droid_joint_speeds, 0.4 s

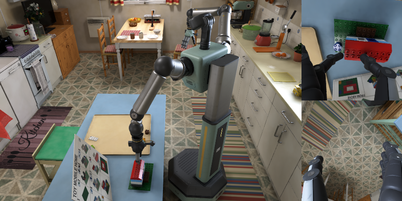R joints -29 138 29 95 -75 40 35, 527 -389 395, 0 0 -100, 0 100 0, 126, tips 0 -75 145, 23 74 147, 0 74 147, -23 74 147. L joints 40 136 -115 106 -24 19 17, -50 678 125, -1 -1 -100, -70 71 0, 36, tips 0 28 145, 23 -99 132, 0 -26 147, -23 -103 129. Torso joints 785. Base. Camera -769 1164 1112, 64 -52 -56, -65 -76 -3

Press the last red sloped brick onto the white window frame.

[0.00, 0.00, 0.00, 0.00, 0.00, 0.00, 0.00, 0.00, 0.000, 0.000, 0.000, 0.000, 0.000, 0.000, 0.000, 0.000, 0.000, 0.000, 0.000, 0.000, -0.04, 0.05, 0.05, 0.02, -0.02, 0.04, 0.00, 0.57, 0.000, 0.012, 0.000, 0.000, 0.001, 0.004, 0.000, -0.013, 0.000, 0.000, 0.000, 0.000, 0.000, 0.000, 0.000, 0.000]
